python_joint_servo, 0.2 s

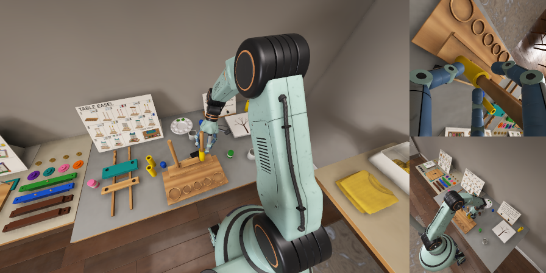R joints 1 34 102 20 66 -121, 400 73 975, -41 32 -85, -21 88 43, 46, tips 0 -31 146, 27 16 147, -28 15 147. Torso joints 318. Base. Head -17 53. Camera 39 188 1562, 58 -18 -79, -30 -96 0
arm.servo_j([0.014, 0.602, 1.785, 0.352, 1.156, -2.116])
arm.gripper.move(0.046)
arm.move_thumb(0.000, -0.031, 0.146)
arm.move_index(0.027, 0.016, 0.147)
arm.move_middle(-0.028, 0.015, 0.147)
torso.move(0.318)
base.move(0.000, 0.000, 0.000)
head.move(-0.300, 0.918)

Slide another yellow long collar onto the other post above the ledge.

arm.servo_j([0.027, 0.611, 1.721, 0.317, 1.218, -2.115])
arm.gripper.move(0.047)
arm.move_middle(-0.028, 0.016, 0.147)
head.move(-0.299, 0.918)
